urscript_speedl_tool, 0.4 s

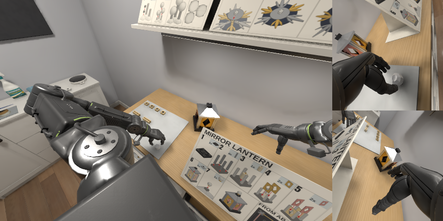R 413 413 243, 0 100 0, -45 0 89, 81, tips 13 -10 103, 18 89 104, 3 90 105, -11 90 102, -24 88 86. L -54 588 336, 0 100 0, -99 0 -12, 42, tips 13 -12 105, 17 -67 105, 3 -66 106, -11 -67 102, -23 -69 92. Base. Head 52 44. Camera 654, 0 69 72, 100 0 0

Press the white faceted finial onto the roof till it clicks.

speedl(in_tool([0.000, 0.000, 0.000, 0.00, 0.00, 0.00]), a=5) # right
rq_move(0) # right
set_thumb([0.000, 0.000, 0.000]) # right
set_index([0.000, 0.000, 0.000]) # right
set_middle([0.000, 0.000, 0.000]) # right
set_ring([0.000, 0.000, 0.000]) # right
set_little([0.000, 0.000, 0.000]) # right
speedl(in_tool([-0.001, -0.001, 0.065, 0.00, 0.00, -0.02]), a=5) # left
rq_move(121) # left
set_thumb([0.000, 0.000, 0.000]) # left
set_index([0.000, 0.000, 0.000]) # left
set_middle([0.000, 0.000, 0.000]) # left
set_ring([0.000, 0.000, 0.000]) # left
set_little([0.000, 0.000, 0.000]) # left
set_base([0.000, 0.000, 0.000])
set_head([0.00, 0.00])
